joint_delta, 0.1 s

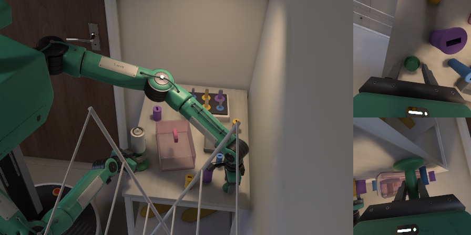R joints 59 4 -101 94 -156 23 -142, 417 287 54, 12 87 -48, -99 14 0, 29. L joints 76 26 -98 35 94 -71 45, 784 370 24, 1 0 -100, -57 82 0, 56. Torso joints 659. Base. Camera 1033 -545 1334, -33 61 -72, 86 51 3

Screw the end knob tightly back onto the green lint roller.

R500500500500500500500472 L500501500501500499500460 B500500500
